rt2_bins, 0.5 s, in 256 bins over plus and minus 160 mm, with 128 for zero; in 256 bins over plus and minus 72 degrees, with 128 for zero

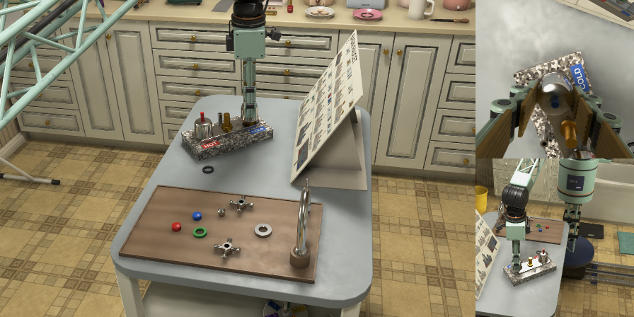R 1085 -190 97, 0 0 -100, -97 -26 0, 49. Base. Camera -140 -466 765, 80 21 -56, 23 -97 -3

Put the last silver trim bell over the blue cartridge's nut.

0 128 128 120 128 128 128 198 128 128 128
